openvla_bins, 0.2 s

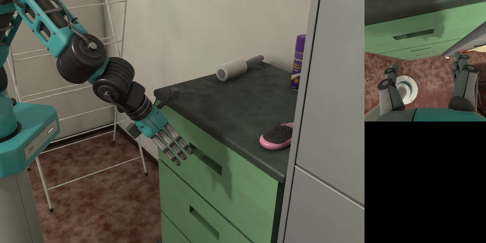R -27 53 959, 50 61 61, 45 42 -79, 105, tips 0 -61 122, 19 59 123, 0 60 123, -19 60 123. Camera 1477, -1 -88 -47

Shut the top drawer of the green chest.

done
